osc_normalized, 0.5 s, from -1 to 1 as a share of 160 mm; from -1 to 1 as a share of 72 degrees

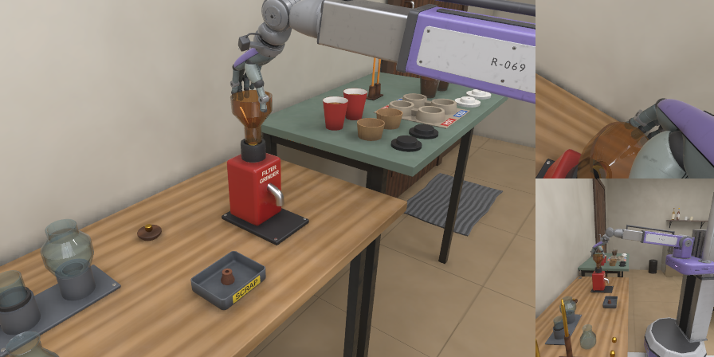R 766 -97 316, -1 0 -100, 92 -39 -1, 90, tips 15 -7 122, 22 100 120, 4 96 123, -12 94 120, -28 94 102. Base. Camera 241 734 620, 45 -77 -46, -87 -49 -3

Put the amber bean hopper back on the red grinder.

[0.017, -0.004, -0.021, 0.000, 0.000, 0.000, -0.63, 0.000, 0.000, 0.000, 0.000, 0.000, 0.000, 0.000, 0.000, 0.000, 0.000, 0.000, 0.000, 0.000, 0.000, 0.000, 0.000, 0.000, 0.000]
